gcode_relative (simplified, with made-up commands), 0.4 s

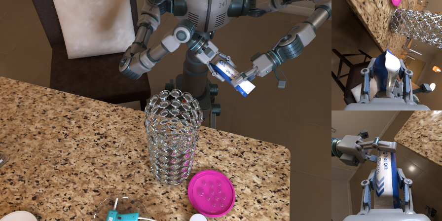R 481 48 186, 36 76 -55, 52 -65 -56, 50. L 533 80 175, 34 -77 -53, 43 -37 82, 51. Base. Camera 1156 -168 884, -58 -1 -82, -2 100 0

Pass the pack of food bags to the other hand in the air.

T1 G91 G1 X0.7 Y0.1 Z-0.6 A0.0 B0.0 C-0.1 S66.7
T2 G91 G1 X0.0 Y0.0 Z0.0 A0.0 B0.0 C0.0 S42.0
